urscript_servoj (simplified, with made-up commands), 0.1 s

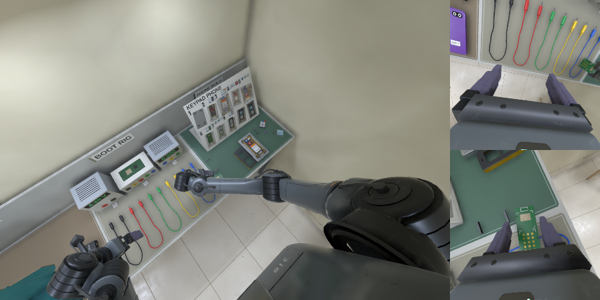R joints 22 5 -55 69 13 -109 -43, 409 -124 49, -12 -55 -83, -97 22 0, 59. L joints -8 11 -6 128 38 -115 160, 370 269 227, 12 -10 -99, 9 -99 11, 94. Torso joints 600. Base. Head -40 66. Camera 206 -38 890, 31 -26 -91, -64 -77 0
right: servoj([0.3796, 0.0929, -0.9611, 1.2116, 0.2216, -1.9062, -0.7573])
right: rq_move(94)
left: servoj([-0.1342, 0.1970, -0.1016, 2.2267, 0.6552, -2.0117, 2.7878])
left: rq_move(0)
set_torso([0.600])
set_base([0.000, 0.000, 0.0000])
set_head([-0.6930, 1.1503])

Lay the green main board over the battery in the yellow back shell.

right: servoj([0.3811, 0.0723, -0.9518, 1.1574, 0.2157, -1.8769, -0.7610])
set_base([0.000, 0.000, -0.0001])
